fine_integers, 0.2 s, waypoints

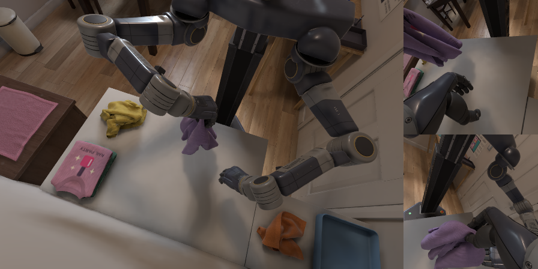R 361 -46 1075, -1 3 -100, -74 67 3, 0, tips 14 38 125, 23 51 126, 4 52 126, -13 47 121, -27 49 109. L 481 160 903, 15 21 -97, 56 79 26, 49, tips 15 -15 124, 21 -79 125, 4 -79 125, -13 -80 122, -28 -82 109. Base. Camera 657 34 1615, -41 -9 -91, -37 92 7
36147,-4628,107523,-12786,28682,538,0,1414,3841,12533,2254,5142,12585,410,5169,12565,-1272,4716,12127,-2742,4910,10925,48077,16001,90276,9220,28950,3764,4938,1484,-1478,12425,2091,-7922,12515,398,-7911,12532,-1285,-8014,12169,-2763,-8169,10948,0,0,0

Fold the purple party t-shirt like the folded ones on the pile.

37059,-7070,107783,-8149,30581,1315,0,1634,5467,11993,2064,4208,12195,443,4705,12329,-1266,4737,12115,-2743,4982,10922,47975,16057,90263,9228,28921,3805,4943,1497,-1516,12425,2087,-7943,12517,402,-7864,12528,-1282,-8035,12171,-2759,-8143,10945,5,-4,5
